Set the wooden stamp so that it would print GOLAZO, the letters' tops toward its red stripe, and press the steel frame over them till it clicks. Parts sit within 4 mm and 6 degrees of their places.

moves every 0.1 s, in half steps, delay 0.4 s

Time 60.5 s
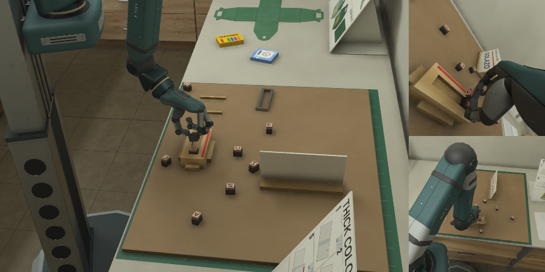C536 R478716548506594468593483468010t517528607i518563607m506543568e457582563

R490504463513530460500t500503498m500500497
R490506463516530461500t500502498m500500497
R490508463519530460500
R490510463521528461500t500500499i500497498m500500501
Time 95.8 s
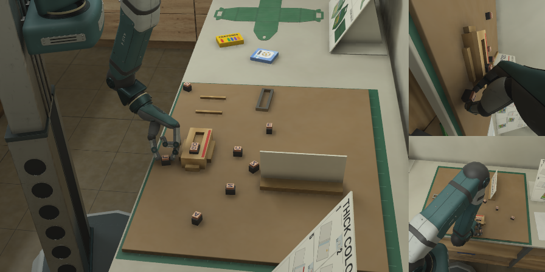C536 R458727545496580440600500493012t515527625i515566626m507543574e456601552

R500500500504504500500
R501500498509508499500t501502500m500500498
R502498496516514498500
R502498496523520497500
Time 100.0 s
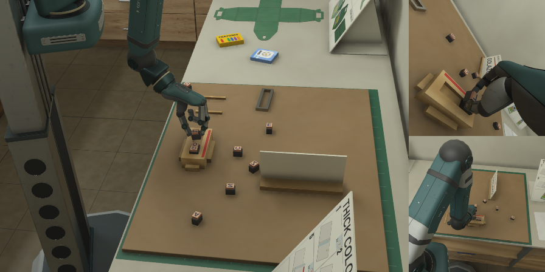C536 R479714553507595468595483472010t515529624i516563625m507545563e458581566

R500512500500500500500t502511497
R499510502
R497506501
R496502500
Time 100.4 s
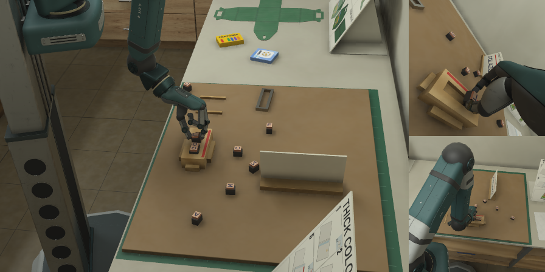C536 R479717553508595470594483469010t515529624i516563625m507545563e459584565

R496502500
R498502499501500503500
R501504498505500509500
R502502496506500511500
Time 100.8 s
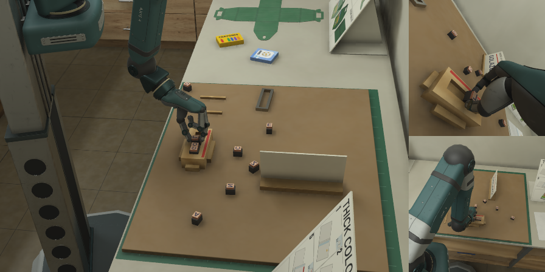C536 R479719553508595470594483469010t516529624i516563625m507545563e460586565

R502502494507500514500
R504502495508498512500
R505502493506500511500
R504502495503500508500
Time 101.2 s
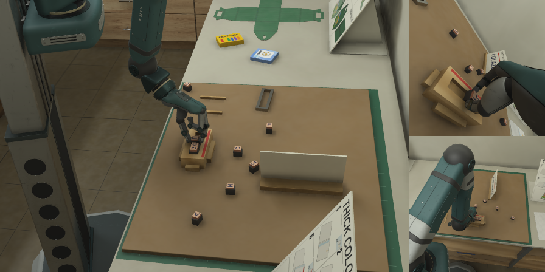C536 R478720553505596471594485469010t516529624i516563625m507545563e460586564

R503502497503500503500
hold
hold
R500500500
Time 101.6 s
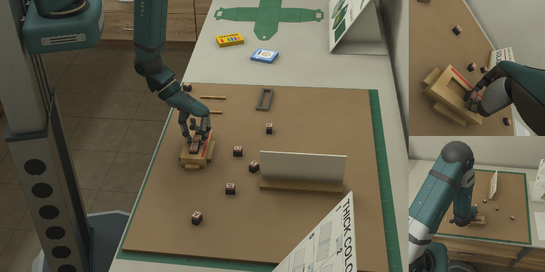C536 R479720552497597476595496469010t516529624i516563625m507545563e458582565

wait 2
Rt500505499i500495499
Rt500499500i500499500
Rt500498500i500502500
Rt500496500i500504500
Rt500496500i500505500
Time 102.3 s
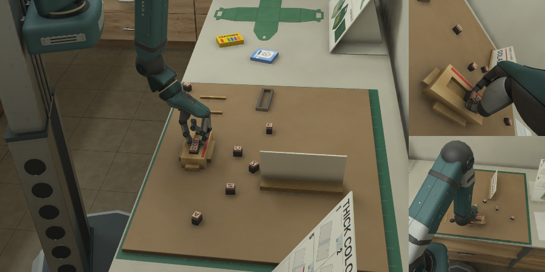C536 R479721552496597477595497469010t516529624i516563625m507545563e458581565

Rt500497500i500504500m500500501
Ri500503500m500499505
Rm500500506
Rm499500506
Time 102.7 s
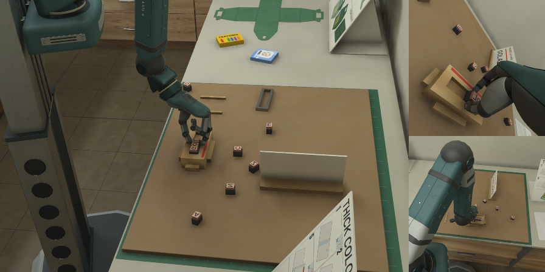C536 R479721552496597477595497469013t515527624i516565625m507545563e458581565

Rm499500506
hold
hold
R499490497499502497500t500497500i500503500m500500502
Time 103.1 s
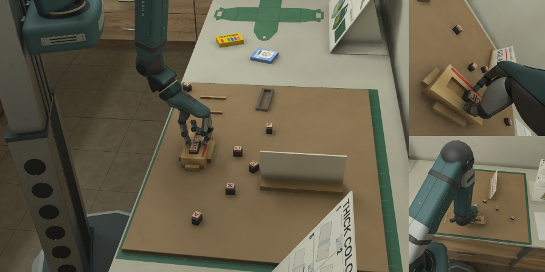C536 R479721552496597477595497469018t515524624i516570625m507544566e458581565

R498478495499504493500
R498468484496512483500
R498466469495522470500
R496470453496532457500
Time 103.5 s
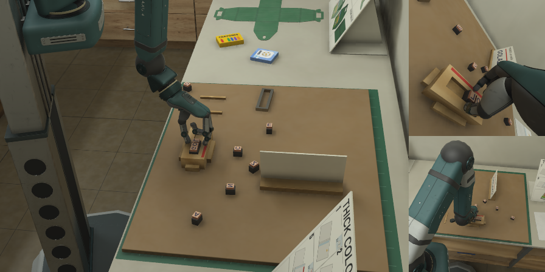C536 R479721552496597477595497469019t515523624i516570625m506544573e458581565

R494474441498538449500
R494480432501542446500
R494486428505542446500
R493492419510542446500
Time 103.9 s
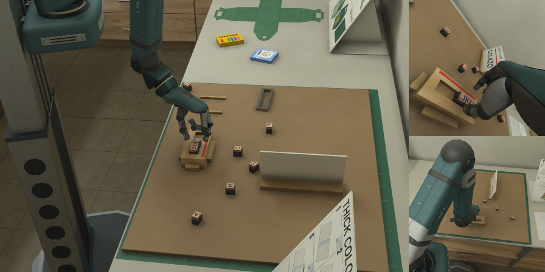C536 R479715548505597475591485461023t515521624i516573625m506544574e456580564

R492498412516542446500
R491502407524542449500
R491504407529540452500
R491508407534538456500
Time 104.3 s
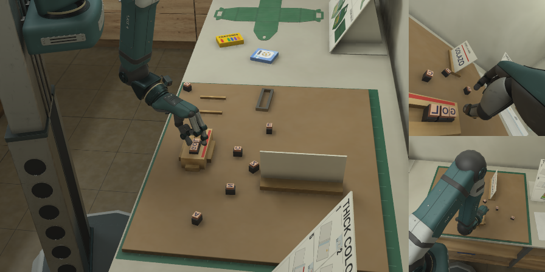C536 R479710537528592472570460441023t515521624i516573625m506544574e453588555

R492512406540538461500
R491518407548536468500
R491524414551536476500
R493532430547530485500
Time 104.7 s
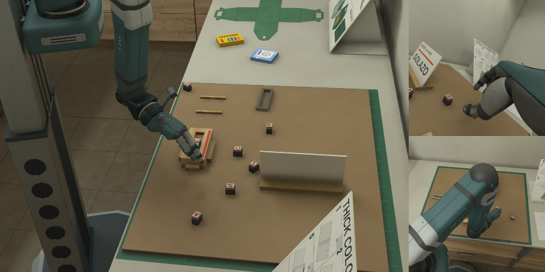C536 R479710518554579472527452416023t515521624i516573625m506544574e447595545

R492536447540524493500
R494534467525514498500
R494526482513508501500
R494514493
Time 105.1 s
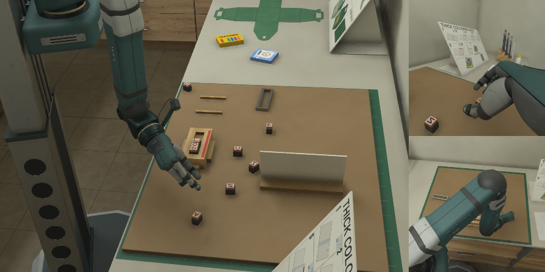C536 R479713500567572481494480402023t515521624i516573625m506544574e441595541

hold
R498500499
hold
hold
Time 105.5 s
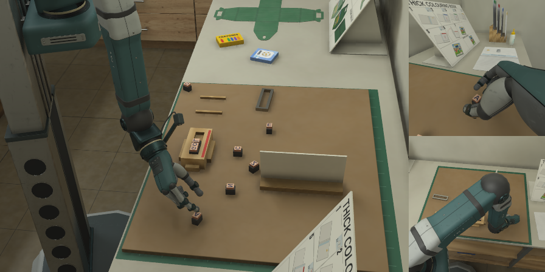C536 R478720492567573488482500402023t515521624i516573625m506544574e439597539

R500500496
R498502490
R496510483500502500500
R497516481501504498500
R497522486
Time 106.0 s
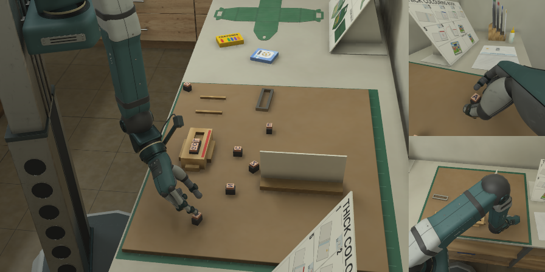C536 R478721492567573488482500402023t515521624i516573625m506544574e438597538

R498524495t500505500i499495500
R498520499
R497514501i500495500
R498508499t500504500i500494500
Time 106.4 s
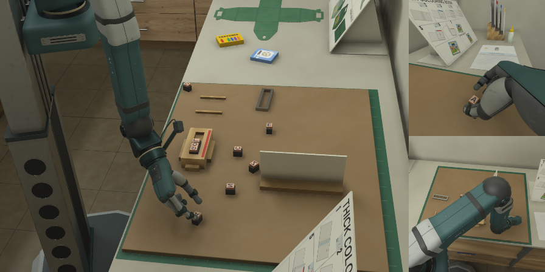C536 R477723489567573487480500402023t515521624i516573625m506544574e438599537

Ri500494500
Rt500503500i500494500
Rt500501500i500499499
R500500500499498502500i500497499m500500499
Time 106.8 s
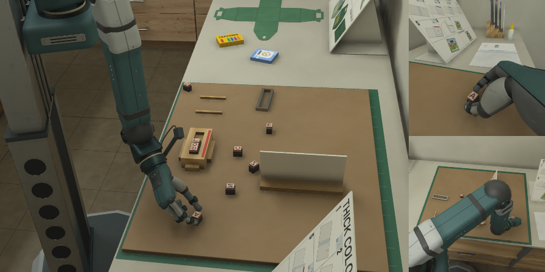C536 R477727488567573486480500402016t515525624i515569626m506544574e438604536

R502500501501494509500m500500498
R503498499503492514500t500502500
R503496499504486521500m500500498
R503498497502482525500
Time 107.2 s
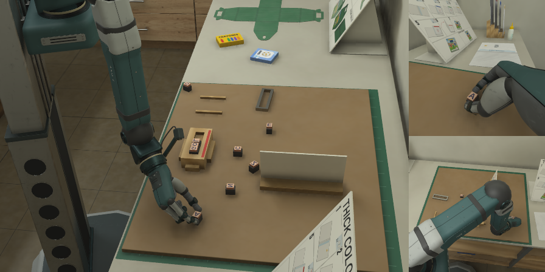C536 R477727488567573486480500402012t515527624i515565625m506544574e438604536

R505498498503478529500
R505498498502474531500
R505498498501472533500
R505498498499470532500
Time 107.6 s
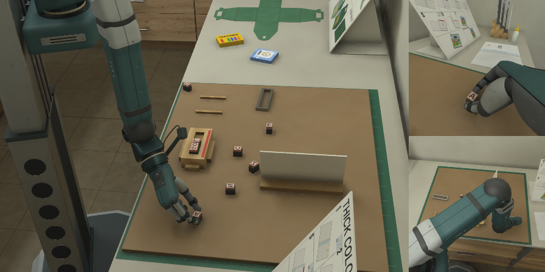C536 R477727488559580492487500401012t515527625i515564625m506544572e438601537

R507498499498468530500
R507498499496468529500
R507498499493466527500
R506500500492466525500
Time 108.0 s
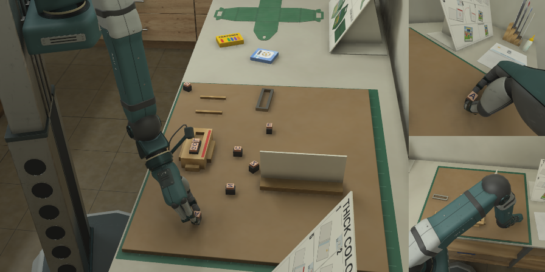C536 R478727488543590501503500400012t516526625i515564625m506544572e438597538

R506500502492466525500
R506500502490466524500
R504500502488464523500
R504500502489464521500
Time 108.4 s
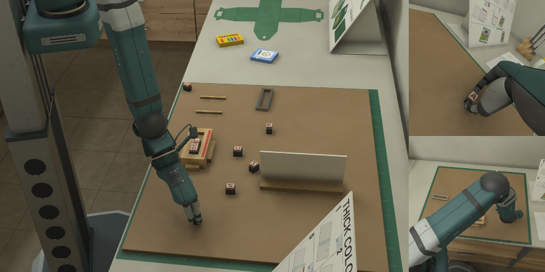C536 R478727488520598506529500404012t516527625i515564625m506544572e438595539

R506500502487466521500
R505502504485466520500
R504502506483464519500
R504502506481466518500
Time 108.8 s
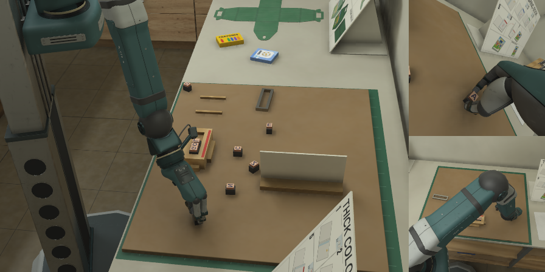C536 R478727488502600501552500415012t516527625i515564625m506544572e439594540

R502502505480466517500
R502502505480466517500
R502502505478468517500
R501504507477468514500
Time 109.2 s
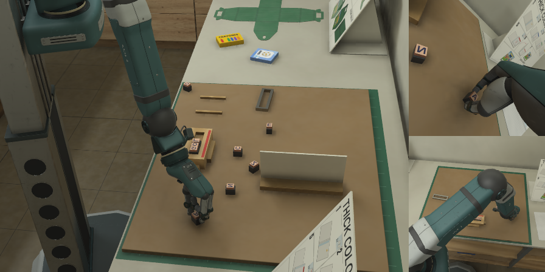C536 R478727488489599489572500430012t515527625i515564625m506544572e441594541

R500504506477474512500
R500502504481478509500
R501502503483482508500
R501500503486486507500
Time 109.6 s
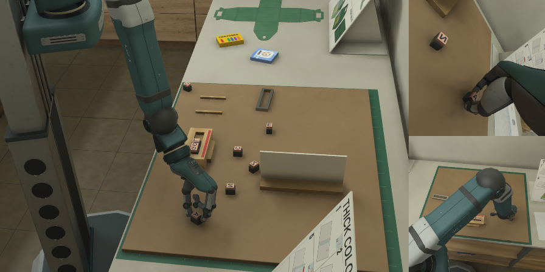C536 R479727489483595473585500447012t515527625i515564625m506544572e442595542

R499492502492492503500
R499480502
R500474500
R500474500
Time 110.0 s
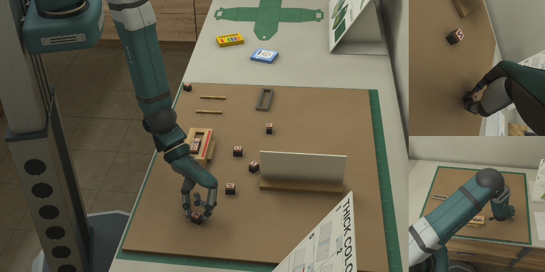C536 R479728489482588455593500464012t515527625i515564625m506544572e443596542

R500484500500500500500
hold
hold
R499492502498500499500t500504499i501497500
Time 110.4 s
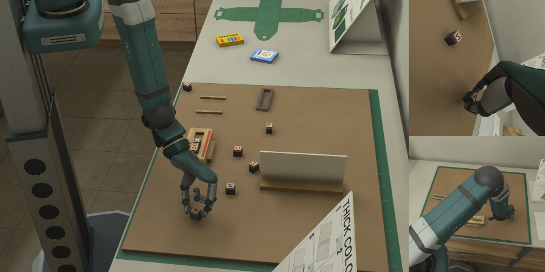C536 R479724489483587453594500466012t515527625i515564625m506544572e443593543

R500482511497500497500t500505498i501496499m500500498
R501474529492498492500t500506499i501495499m500500497
R501470550488496488500i500494499m500500497
R500470576485492485500
R502470592485490485500t501507498i501493498m500500498
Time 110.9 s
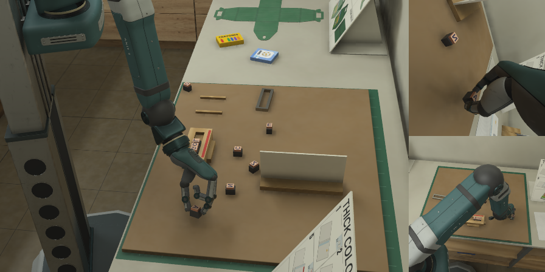C536 R479722489483586453594500466012t515527625i515564625m506544572e443591544

R502476603490488487500t501509498i501492498m500500497
R502480607497486492500t501510498
R504484608503486497500t501511497i501491497m500500497
R504488608510484502500i502489497
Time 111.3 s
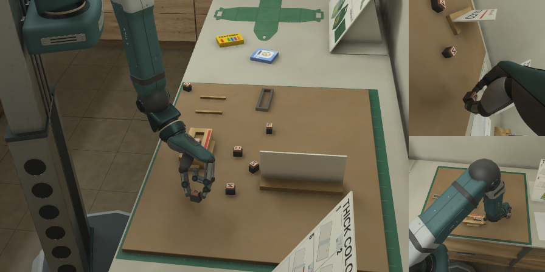C536 R479716499491584446594490469011t515528625i515563626m506544568e444586547

R504490608514484508500m500501498
R504494608518482514500m500501498
R505496606523482523500
R505502602525482528500
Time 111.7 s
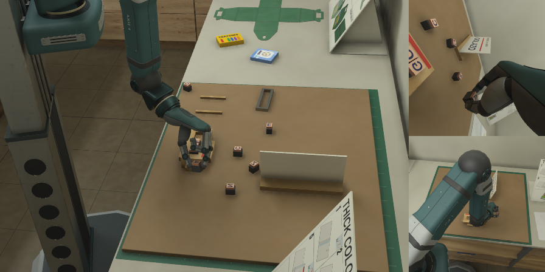C536 R480711520501582443596483478010t515528624i515563626m506544565e449582554

R505510587524484530500
R505516570521486528500
R505520545516492520500
R503518523509496510500
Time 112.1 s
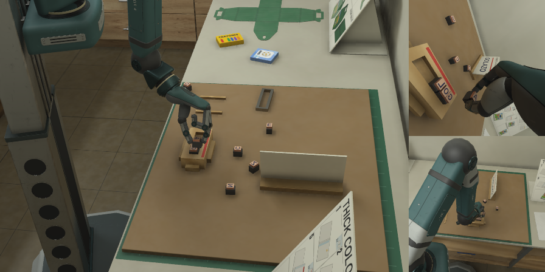C536 R480710542500588453599494488010t515528624i516563626m506545563e453575565

R502512510t502509498i501491498
Rt502506499i500495499
R501500503t502505499i500496499m500499502
Rt501505499m500499503
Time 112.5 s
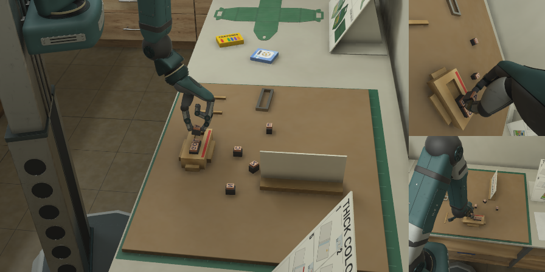C536 R480712555488593464599512498010t515528624i516563626m506545563e455571573

hold
R500506500500500496500m500500502
R499512502497502492500
R497516501
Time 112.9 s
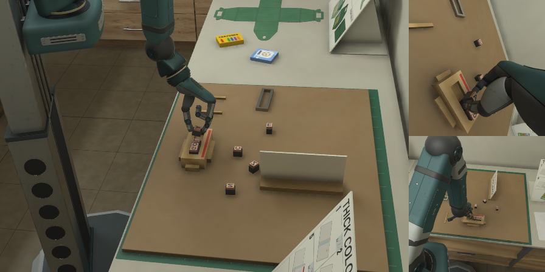C536 R480715557486593466599515499011t516528624i515563626m506545563e456572574

R498516499497500497500
R500514500
R500512500
R502508501
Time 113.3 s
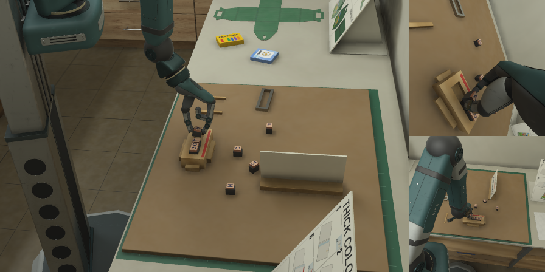C536 R480716558488593465599512498011t516528624i515564626m506544566e457574573

R503504499
R504502500
hold
R502502501498500495500
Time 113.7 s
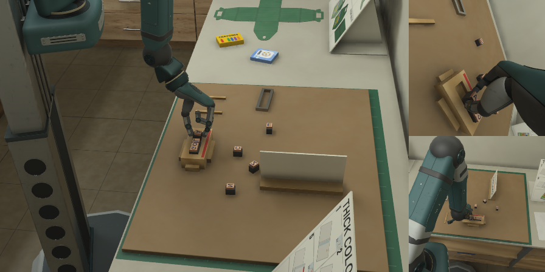C536 R480719557490593464599511498011t516528624i515564626m506544566e459577572

R498504499495500491500
R496504498492500488500t500506499i500495499m500500501
R497506497492500488500t500507498i501494498
R495504496493500491500t500506499i501495499m500501500
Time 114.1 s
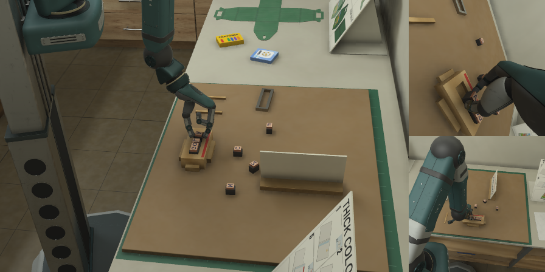C536 R481719557489593464599511499011t516528624i515563626m506544566e460578572

R493504495493500491500
Ri500496499
R498502499m500499501
hold
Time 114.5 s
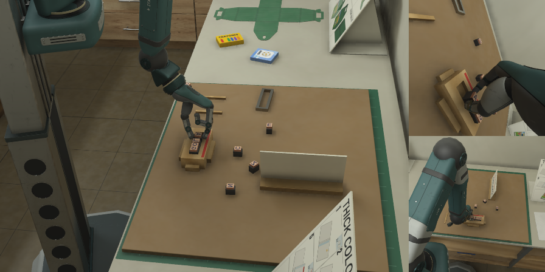C536 R480720557495592461600504498011t516528624i515563626m507544566e461581571

hold
R500502500t500503499i500497499
Rt500499500i500499500m500501499
Rt500498500i500502500
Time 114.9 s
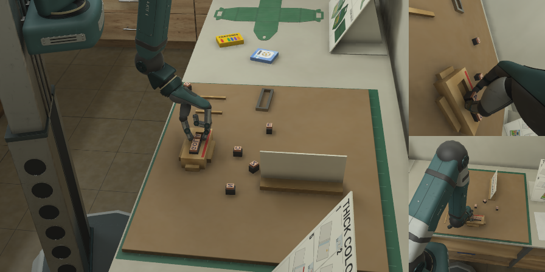C536 R480720556500591458600499498011t515528624i515563626m507545566e462584569

Rt500496500i500504500
Rt500494500i500509500m500500502
Ri500507500m500499505
Rt500499500i500503500
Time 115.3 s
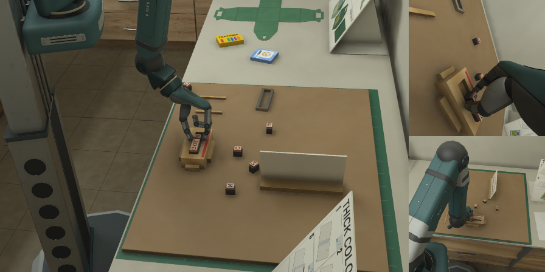C536 R480721556500591458600499498012t515527624i515564626m507544567e462584569

Rm500499505
hold
hold
R500490500501502498500t500503499i500496499m500500502
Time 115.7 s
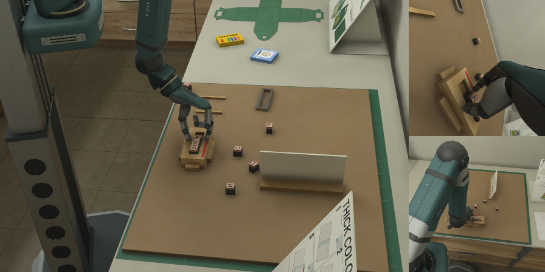C536 R480721556500591458600499498021t515522624i515571626m507544568e462584569

R503480497499504493500t501507499i501492498m500501499
R508474491497508481500t500502500i500497500m500501501
R515476485496514468500t500504499i500496499m500500499
R525484476498520454500t499499501i499502501m499500501
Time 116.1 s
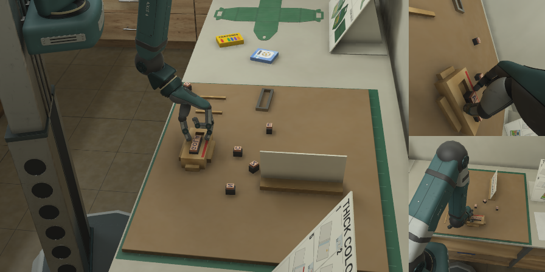C536 R480721556500591458600499498020t515522624i515571626m507543573e462584569

R534494466502526444500t500502500i500498500
R546502459512530442500t500498501i500502501
R553508451521530446500t500499500i500501500m500500501
R561514443533530453500t500499500
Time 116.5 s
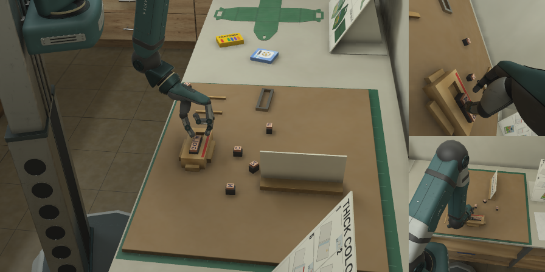C536 R482716555508590456599487492013t516527624i516566625m507544573e461584569

R565518438543530464500
R562518440552530481500
R557516446555528497500
R547512457550522510500
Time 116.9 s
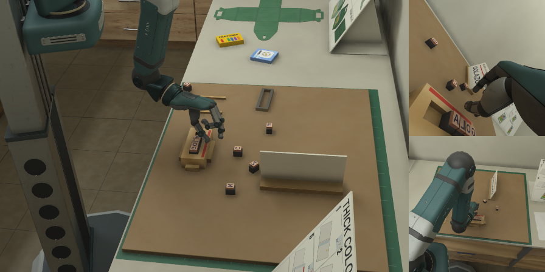C536 R492716547533585459583453471014t515526624i516567626m506544574e464597563

R534506466541518515500
R520502478529512514500
R513500486518508510500
hold
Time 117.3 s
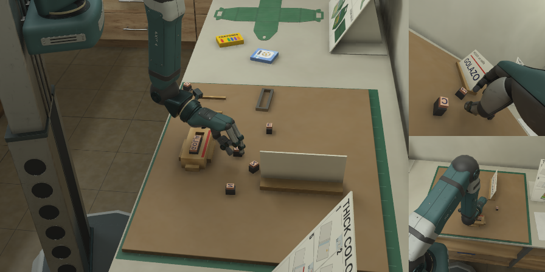C536 R505720536540590481566457439014t515526624i515567625m506543574e462597561

hold
hold
R506502500
R513504501500498500500
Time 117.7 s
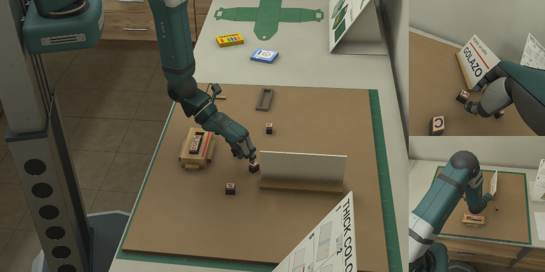C536 R510721531531595499563478425014t515526624i515567625m506543574e460592561

R521510502
R524514504500496500500
R518520503
R507524503t500505500i500495500
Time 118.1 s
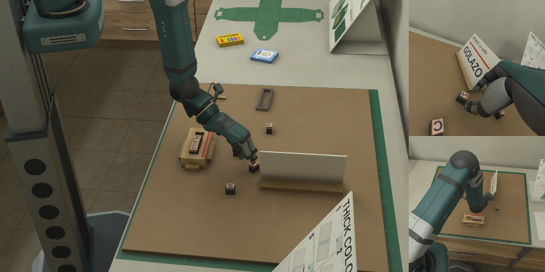C536 R510721531531595499562479425014t515526624i515567625m506543574e460592561

R502522501
R500516500i500495500
Rt500504500i500495500
Ri500495500
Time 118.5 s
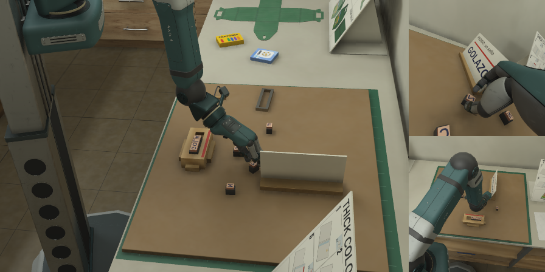C536 R515725532531595500564479426014t515526624i515567625m506543574e462595561

Rt500504500i501495500
Rt500501499i500498499m500500499
Rm500500498
R500502500503504497500
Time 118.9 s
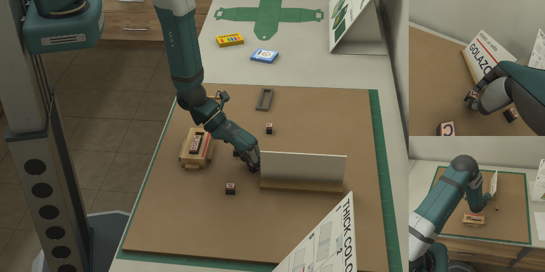C536 R515728532531595500564479426006t515532624i515561626m506543574e463598561

R498502499506508492500m500500498
R496502498510514487500
R496502498515520480500
R494502500517522475500
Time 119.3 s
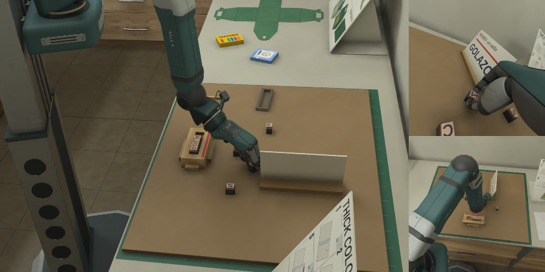C536 R515728532531595500564479426006t515531624i516560625m506544573e463598561

R494504500516522472500
R494504500514522471500
R494504500514520471500
R496502498509514478500m500500499
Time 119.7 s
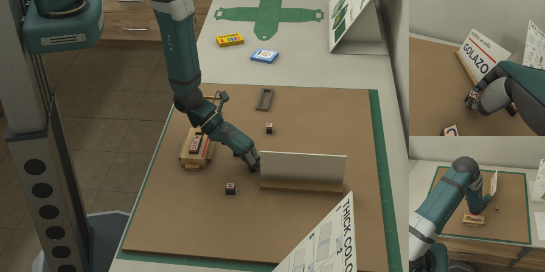C536 R515728532542591504553479418006t515531624i516560625m506544572e463600560

R498502499506508485500t500502500
R498502499501504492500
hold
hold
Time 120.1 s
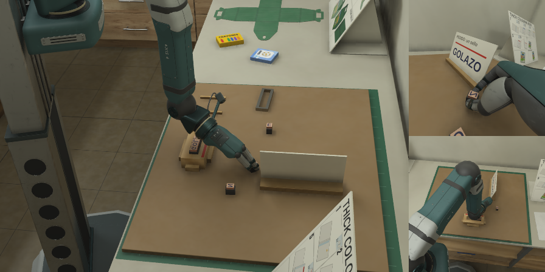C536 R514728532559580506536480409006t515531624i516560625m506544572e463605559

hold
Rt500501500i500499500
Rt500499500i500501500
Rt500497500i500502500
